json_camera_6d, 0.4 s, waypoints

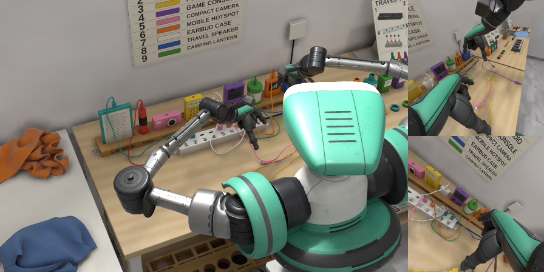R 275 -139 1847, 0 74 68, -39 -62 68, 72, tips 15 -12 123, 15 105 124, 6 44 74, -10 40 66, -21 39 60. L 170 -8 1724, 54 72 45, -28 65 -71, 72, tips 15 12 123, 15 -106 123, 7 -43 74, -10 -40 66, -22 -39 60. Base. Camera 1324, 1 -74 -67
{"right": {"position": [0.275, -0.139, 1.847], "rotation": [-0.919, 0.266, -0.292, -0.395, -0.623, 0.675], "gripper": 0.072, "thumb": [0.015, -0.012, 0.123], "index": [0.015, 0.105, 0.124], "middle": [0.006, 0.044, 0.074], "ring": [-0.010, 0.040, 0.066], "little": [-0.021, 0.039, 0.060]}, "left": {"position": [0.170, -0.008, 1.724], "rotation": [0.797, -0.259, -0.546, -0.275, 0.649, -0.709], "gripper": 0.072, "thumb": [0.015, 0.012, 0.123], "index": [0.015, -0.106, 0.123], "middle": [0.007, -0.043, 0.074], "ring": [-0.010, -0.040, 0.066], "little": [-0.022, -0.039, 0.060]}, "base": [0.000, 0.000, 0.000]}

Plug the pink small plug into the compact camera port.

{"right": {"position": [0.271, -0.132, 1.845], "rotation": [-0.857, 0.348, -0.380, -0.515, -0.582, 0.629], "gripper": 0.045, "thumb": [0.015, 0.005, 0.122], "index": [0.015, 0.086, 0.119], "middle": [0.006, 0.044, 0.074], "ring": [-0.010, 0.040, 0.066], "little": [-0.021, 0.039, 0.060]}, "left": {"position": [0.165, -0.010, 1.723], "rotation": [0.797, -0.259, -0.546, -0.275, 0.649, -0.709], "gripper": 0.045, "thumb": [0.015, -0.006, 0.124], "index": [0.015, -0.087, 0.126], "middle": [0.007, -0.043, 0.073], "ring": [-0.010, -0.040, 0.065], "little": [-0.021, -0.039, 0.060]}, "base": [0.000, 0.000, 0.000]}
